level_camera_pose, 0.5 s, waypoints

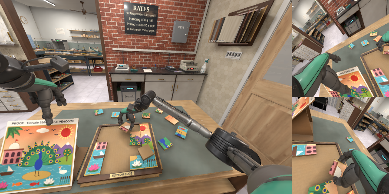R -90 397 400, -9 98 -16, -84 1 54, 52, tips 16 14 124, 24 81 126, 7 81 126, -10 42 57, -22 41 52. L -301 215 276, 0 100 -1, 36 -1 -93, 94, tips 15 8 124, 23 -102 125, 7 -101 125, -10 -40 66, -21 -39 59. Base. Camera 465, 2 47 88, 100 -5 0
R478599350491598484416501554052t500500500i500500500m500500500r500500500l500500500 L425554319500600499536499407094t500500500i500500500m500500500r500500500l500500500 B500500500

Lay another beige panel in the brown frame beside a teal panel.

R455601339502598482400500491037t501508499i500497500m500496499r501500501 Lt499500500i500499500m500501501r500500499
